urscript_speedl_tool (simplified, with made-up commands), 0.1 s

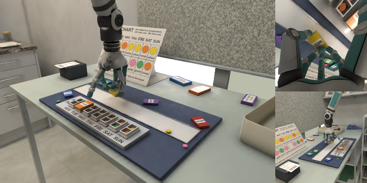R -93 303 734, 0 100 1, -54 -1 84, 49, tips 0 -51 147, 111 -36 130, 13 19 147, -13 19 147, 7 2 133. Base. Camera 383, 0 40 92, 100 1 0

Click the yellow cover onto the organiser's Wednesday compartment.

speedl(in_tool([0.082, -0.053, -0.001, -0.03, -0.01, 1.52]), a=5)
rq_move(200)
set_thumb([0.000, 0.000, 0.000])
set_index([0.000, 0.000, 0.000])
set_middle([0.000, 0.000, 0.000])
set_ring([0.000, 0.000, 0.000])
set_little([0.000, 0.000, 0.000])
set_base([0.000, 0.000, 0.00])
